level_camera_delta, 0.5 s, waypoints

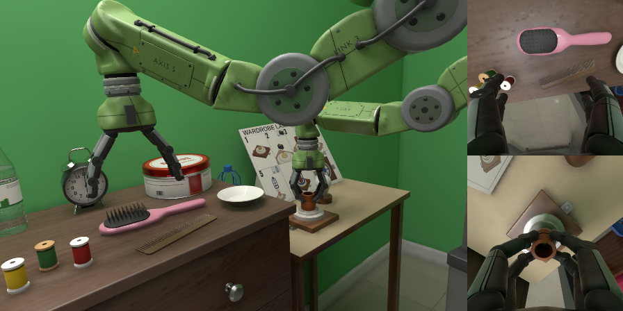R 203 343 900, 0 100 0, 99 0 -12, 14, tips 19 -16 146, 18 14 146, -18 15 146, -18 -19 146. L -187 152 545, 0 100 0, 89 0 45, 126, tips 18 74 147, 18 -74 147, -18 -74 147, -18 74 147. Base. Camera 419, -2 22 98, 100 7 0

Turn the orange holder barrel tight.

R500500500500626499486t499520492i500468483m500471485r500531485 L500500500500500500500 B500500500
